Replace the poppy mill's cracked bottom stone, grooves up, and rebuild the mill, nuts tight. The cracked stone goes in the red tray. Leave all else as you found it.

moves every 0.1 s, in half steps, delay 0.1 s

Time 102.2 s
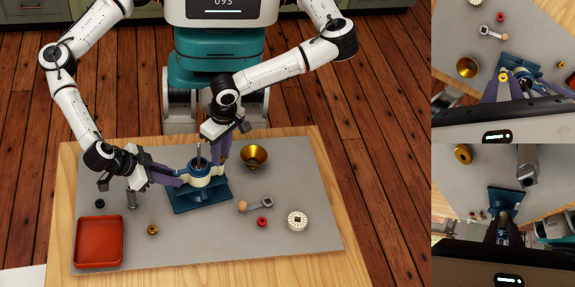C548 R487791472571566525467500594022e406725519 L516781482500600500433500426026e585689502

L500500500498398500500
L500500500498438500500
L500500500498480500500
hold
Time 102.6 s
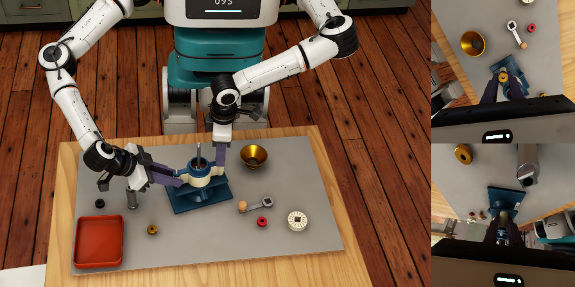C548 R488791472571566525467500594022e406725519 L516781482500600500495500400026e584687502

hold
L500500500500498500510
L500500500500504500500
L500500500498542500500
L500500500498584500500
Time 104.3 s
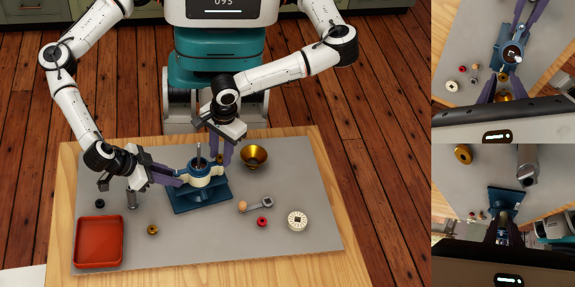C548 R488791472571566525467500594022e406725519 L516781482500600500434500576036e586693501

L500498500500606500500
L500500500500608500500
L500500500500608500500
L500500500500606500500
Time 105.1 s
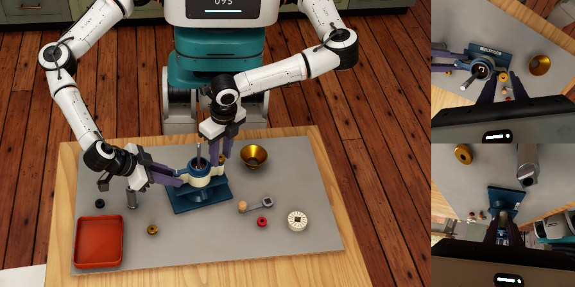C548 R488791472571566525467500594022e406725519 L516781482500600500580500560036e587696501

L500500502500606500500
L502500500500606500500
L500500500500608500500
L500500500498608500500
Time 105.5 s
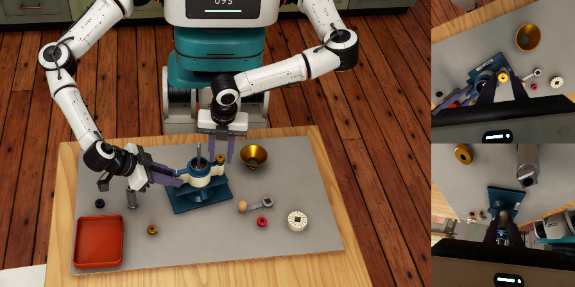C548 R488791472571566525467500594022e406725519 L516781482500600500598500482036e587697501

L500500500498606500500
L500500500500600500464
L500500500500566500500
L500500500500528500500e494490499
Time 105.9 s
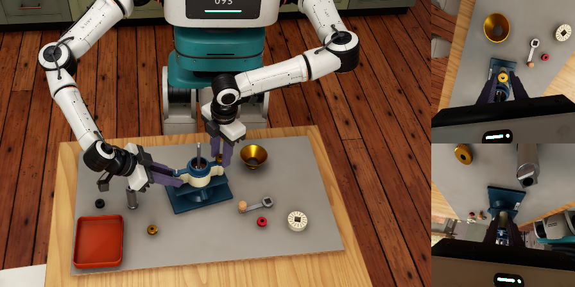C548 R488791472571566525467500594022e406725519 L516781482499600500555500417036e588698501

L500500502500508498500
L500500500500494498500
L500498500500454500500
L500498500500412500500
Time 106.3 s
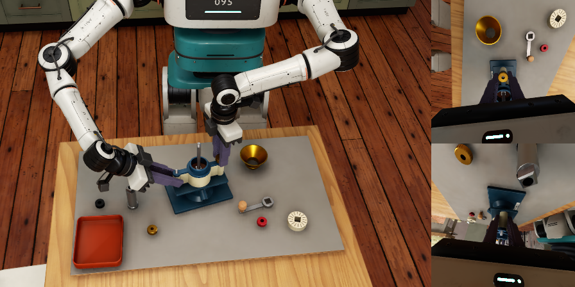C548 R488791472571566525467500594022e406725519 L516781482499600500546500411026e587697501

L500498500500396498500
L500498500500394500500
L500498500500392500500
L500498500500392500500
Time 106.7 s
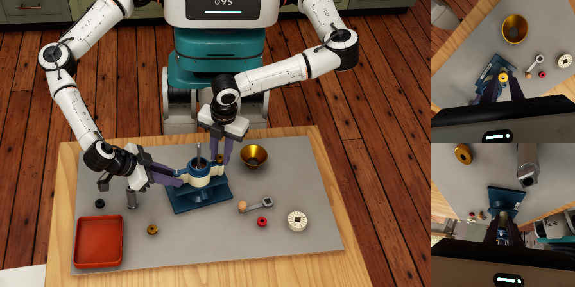C548 R488791472571566525467500594022e406725519 L516781482499600500594501465026e587696501

L500498500500392500500
L500498500502392500500
L500498500502392500500
L500498500500392500500
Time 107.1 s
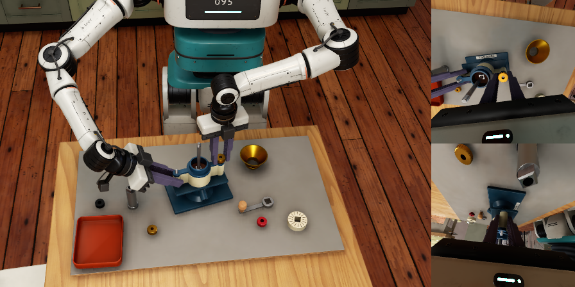C548 R488791472571566525467500594022e406725519 L516781482500600499589501546026e587696501

L500498500500392500500
L500498500500392502500e500492500
L500498500500392502500
L500498500500392502500
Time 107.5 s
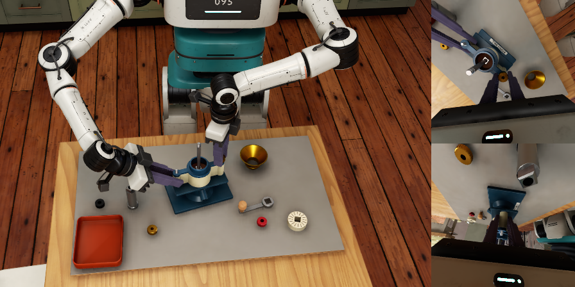C548 R488791472571566525467500594022e406725519 L516781482500600499527501596026e587695501

L500498500500392502500
L500498500500392502500e502490501
L500498500500392502500
L500498500500392502500
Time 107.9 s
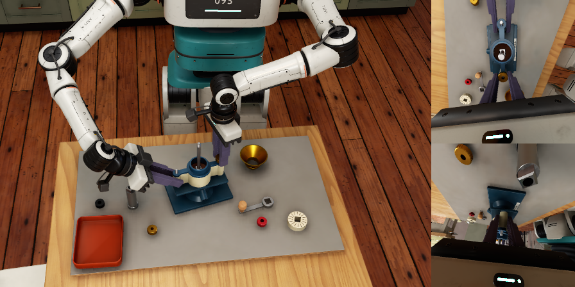C548 R487791472571566525467500594022e406725519 L516781482500600500447500585026e586693501

L500498500500392502500
L500498500500392502500
L500498500499392502500
L500498500498392500500e500486502
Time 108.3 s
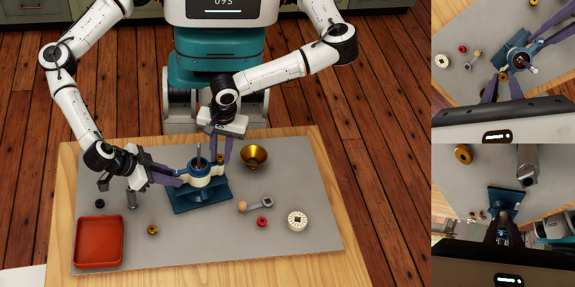C548 R488791472571566525467500594022e406725519 L516781482500600500402500518026e586692502

L500498500498392500500
L500500500498392500500
L502500500498392500500
L502498500498392500500e494484501
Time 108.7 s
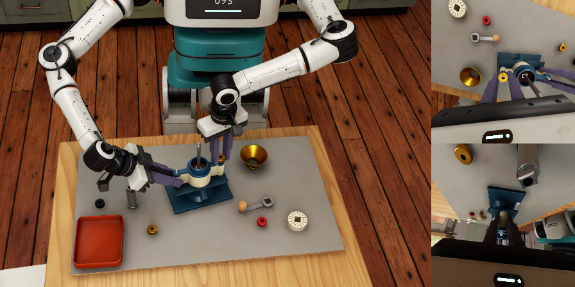C548 R488791472571566525467500594022e406725519 L516781482500600500420500440026e585690502

L502498500498392500500
L500498500498400500500
L500500500498440500500
L500500500498480500500
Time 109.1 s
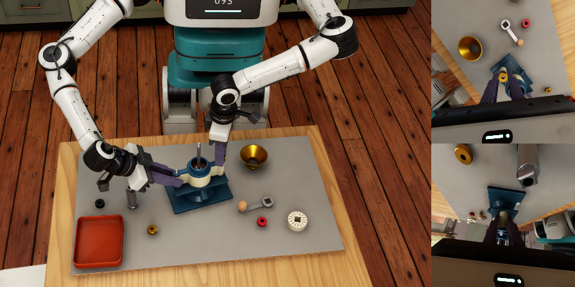C548 R488791472571566525467500594022e406725519 L516781482500600500489500401026e584687502

hold
hold
L502500500500498500511
L502500500500504500500
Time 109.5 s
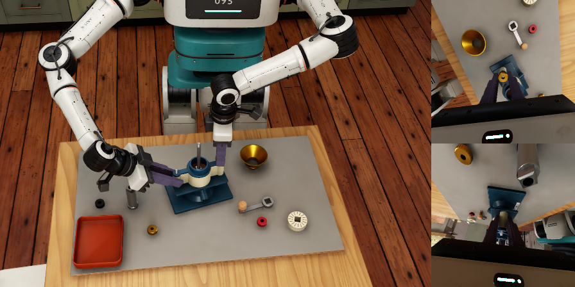C548 R488791472571566525467500594022e406725519 L516781482500600500498500400026e584687502

L502500500498542500500
L500500500498586500500
L498498500500604500500
L500498500500606500500
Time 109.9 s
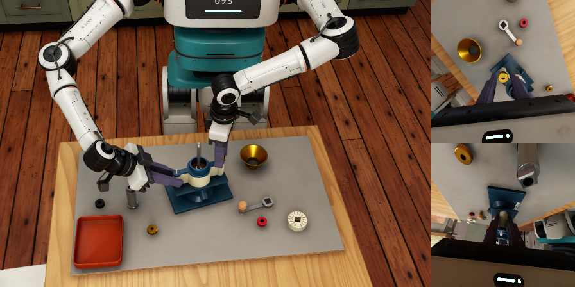C548 R488791472571566525467500594022e406725519 L516781482500600500466499406037e585688502

L500500500500608500500
L500500502500608500500
L500500500500608500500e500502500
L500500500500608500500
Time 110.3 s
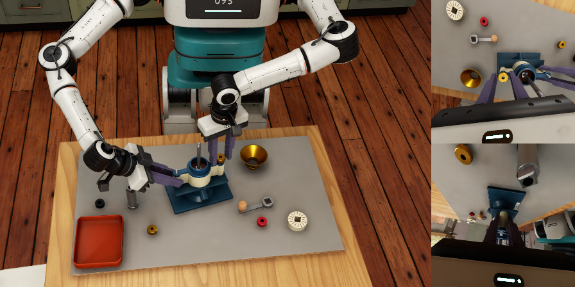C548 R488791472571566525467500594022e406725519 L516781482500600500408500461037e586691502

L500500500498606500500
L500500500498606500500
L500500500500608500500
L500500500500608500500
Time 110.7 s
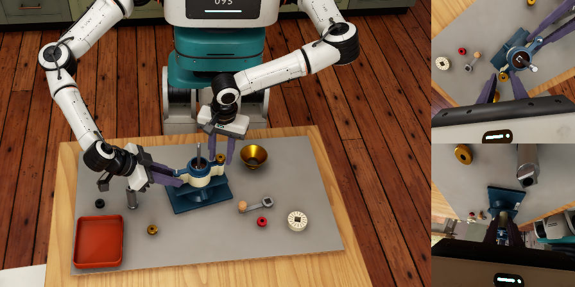C548 R488791472571566525467500594022e406725519 L516781482500600500409500541037e586692502

L500500500500608500500
L500500502500608500500
L500500500500606500500
L500500500500606500500e500500500
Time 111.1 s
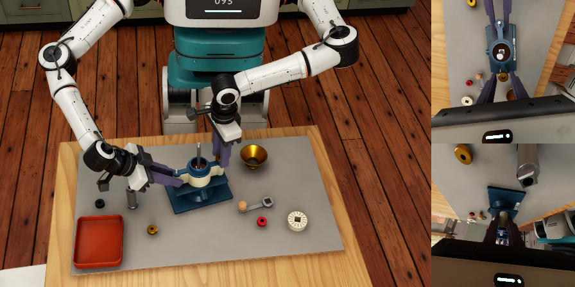C548 R488791472571566525467500594022e406725519 L516781482500600500469500595037e587694501

L500500500500608500500
L500498500500608500500
L500500500500606500500
L500500500498608500500
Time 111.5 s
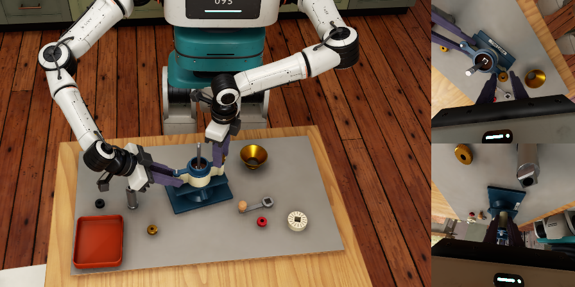C548 R488791472571566525467500594022e406725519 L516781482500600500549500587037e587695501

L500500500500608500500
L500500502500606498500
L500500502500608500500
L500500500500608500500e500498500
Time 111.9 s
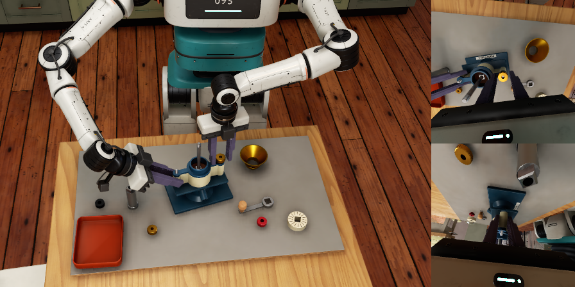C548 R488791472571566525467500594022e406725519 L516781482500600500597500524037e587696501

L500500498500606500500
L498500500500608500500
L500500502500608500500
L502498500498600500463
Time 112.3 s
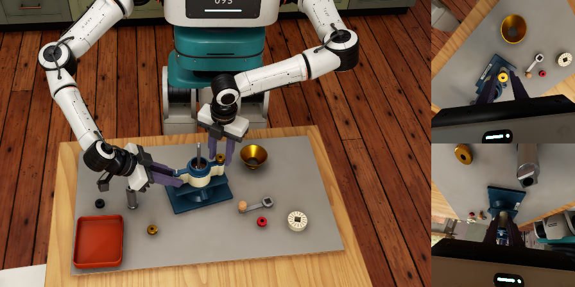C548 R488791472571566525467500594022e406725519 L516781482500600500588500453037e587697501

L500500500498566500500
L500500500500528500500
L500500500500508500500
L500500502500494500500
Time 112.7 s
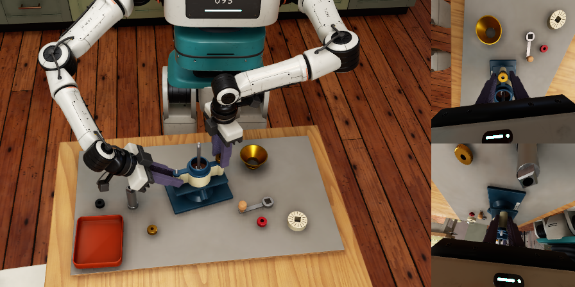C548 R488791472571566525467500594022e406725519 L516781482499600500545500411036e588697501

L502500500500454498500
L500500500500414498500
L500500500500396500500e498488500
L500500500500392500500
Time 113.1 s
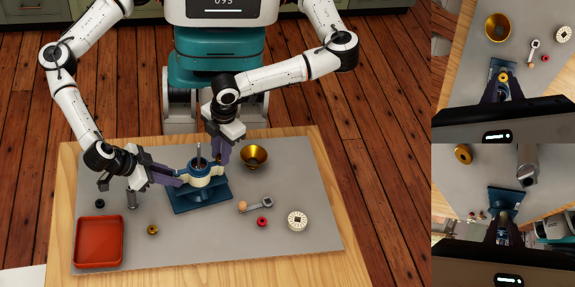C548 R488791472571566525467500594022e406725519 L516781482499600500572500430026e588697501

L500500500500392500500
L500500500500392500500
L500500500500392500500
L500500500500392500500
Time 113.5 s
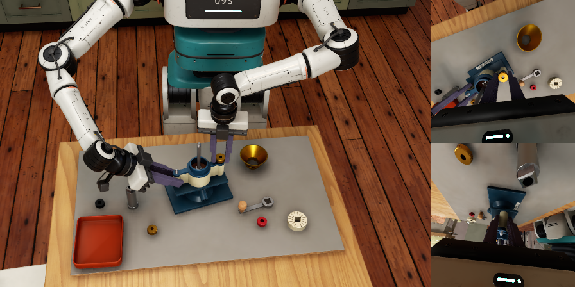C548 R488791472571566525467500594022e406725519 L516781482500600499600500496026e587696501

L500500500500392500500
L500500500500392500500
L500500500500392500500
L500500500500392502500e498488500
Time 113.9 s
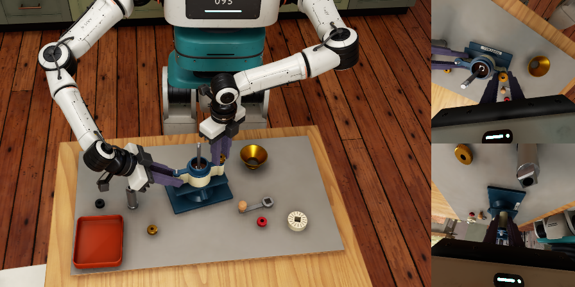C548 R488791472571566525467500594022e406725519 L516781482500600499563500578026e587695501

L500500500500392502500
L500500500500392502500
L500500500500392502500
L500500500500392502500
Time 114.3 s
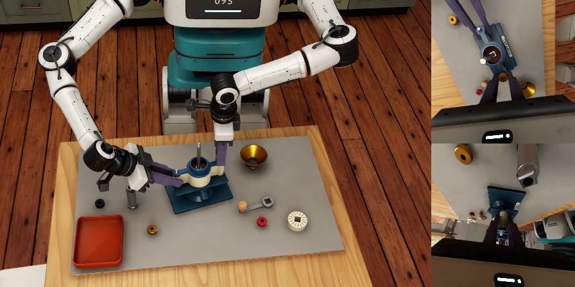C548 R488791472571566525467500594022e406725519 L516781482500600500485500599026e586693501

L500500500500392502500
L500500500500392502500
L500500500500392502500
L500500500500392500500
